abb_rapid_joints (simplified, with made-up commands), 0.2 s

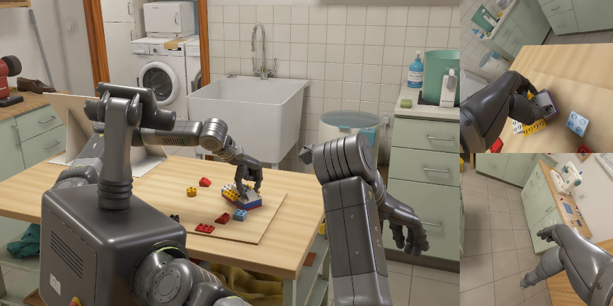R joints 145 89 -77 122 96 -111 42, 330 -407 231, 0 0 -100, 98 -20 0, 96, tips 15 -12 123, 21 106 124, 4 106 125, -13 107 122, -28 104 102. L joints 116 48 -96 106 71 -69 54, 575 180 61, 1 1 -100, -99 14 -1, 18, tips 15 -24 124, 15 -69 125, 7 -45 63, -10 -43 56, -22 -42 51. Torso joints 164. Base. Camera -295 -776 687, 60 71 -36, 76 -65 -3
T_ROB_R: MoveAbsJ [144.7,88.5,-76.5,121.9,95.6,-111.1,42.5], v10, fine, tool0;
T_ROB_R: g_MoveTo 96.0;
T_ROB_R: Set_thumb [15.0,-12.0,123.1];
T_ROB_R: Set_index [21.1,105.7,124.2];
T_ROB_R: Set_middle [4.0,106.3,125.3];
T_ROB_R: Set_ring [-12.5,106.7,121.6];
T_ROB_R: Set_little [-28.1,104.4,102.2];
T_ROB_L: MoveAbsJ [115.7,48.0,-95.9,105.7,70.9,-68.7,54.2], v10, fine, tool0;
T_ROB_L: g_MoveTo 17.6;
T_ROB_L: Set_thumb [15.2,-24.1,124.0];
T_ROB_L: Set_index [14.9,-68.7,125.5];
T_ROB_L: Set_middle [6.5,-44.7,62.7];
T_ROB_L: Set_ring [-10.4,-42.9,55.9];
T_ROB_L: Set_little [-22.2,-42.1,50.7];
Set_torso [164.2];
Set_base [0.0,0.0,0.0];

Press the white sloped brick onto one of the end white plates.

T_ROB_L: MoveAbsJ [115.8,48.0,-95.8,105.6,71.1,-68.9,54.0], v20, fine, tool0;
T_ROB_L: g_MoveTo 20.2;
T_ROB_L: Set_thumb [15.2,-22.5,124.1];
T_ROB_L: Set_index [14.9,-70.7,125.5];
T_ROB_L: Set_ring [-10.7,-42.4,55.7];
T_ROB_L: Set_little [-21.8,-42.1,50.6];
Set_base [0.1,0.0,0.0];
